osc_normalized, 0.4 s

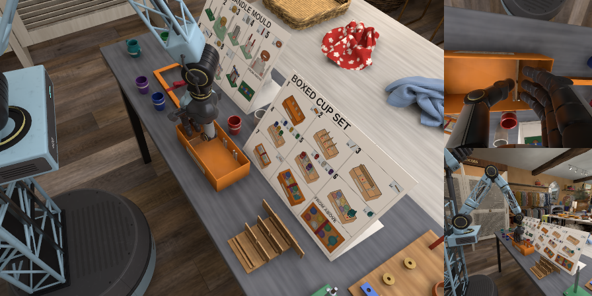R 575 -52 61, -2 10 -99, -23 97 11, 11, tips 0 -18 175, 30 16 178, 0 16 178, -30 16 178. Base. Camera 415 -714 863, 20 57 -80, 94 -33 0

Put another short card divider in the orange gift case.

[-0.001, 0.002, 0.165, 0.000, 0.000, 0.000, 0.85, 0.000, 0.000, 0.000, 0.000, 0.000, 0.000, 0.000, 0.000, 0.000, 0.000, 0.000, 0.000, 0.000, 0.000, 0.000]
